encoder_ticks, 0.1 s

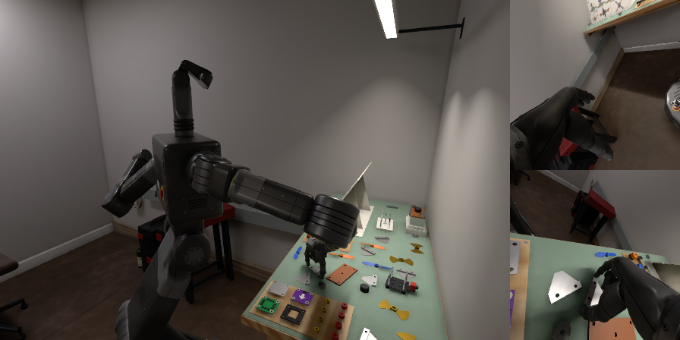R joints 75 61 -108 100 116 -40 -70, 374 -229 866, 0 0 -100, 6 100 0, 45, tips 15 6 124, 16 87 125, 6 44 74, -10 41 66, -21 39 60. L joints -49 6 93 124 89 -95 -50, -6 508 985, 0 0 -100, -100 0 0, 96, tips 15 12 123, 21 -106 124, 4 -106 125, -13 -107 122, -28 -104 102. Torso joints 381. Base. Camera -208 -907 1463, 43 86 -25, 89 -45 0
2903,2741,821,3181,3372,1598,1255,45,15,6,124,16,87,125,6,44,74,-10,41,66,-21,39,60,1487,2120,3107,3456,3060,968,1479,96,15,12,123,21,-106,124,4,-106,125,-13,-107,122,-28,-104,102,381,0,0,2048

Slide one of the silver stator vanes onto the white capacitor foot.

2899,2738,822,3177,3372,1600,1252,45,15,5,124,16,88,125,6,43,74,-10,41,66,-21,39,59,1487,2120,3107,3455,3060,968,1479,96,15,12,123,21,-106,124,4,-106,125,-13,-107,122,-28,-104,102,381,0,0,2048
